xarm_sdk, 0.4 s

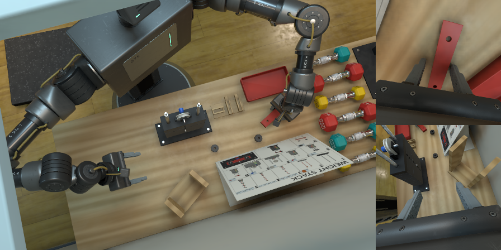R 389 -274 286, 26 59 -77, 91 -41 0, 72. L 562 304 18, -1 0 -100, -100 -3 1, 52. Base. Camera 529 -188 1311, -14 12 -98, 65 76 0
right.set_servo_cartesian([388.8, -273.7, 286.0, -179.9, -39.9, 65.7])
right.set_gripper_position(556)
left.set_servo_cartesian([561.5, 303.9, 17.5, 179.7, 0.1, -88.4])
left.set_gripper_position(399)
base.move(0.0, 0.0, 0.0)

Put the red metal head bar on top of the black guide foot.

right.set_servo_cartesian([388.6, -274.0, 286.0, -179.9, -39.9, 65.7])
left.set_servo_cartesian([560.9, 303.0, 12.0, 179.7, 0.1, -88.3])
base.move(-0.1, 0.0, 0.0)
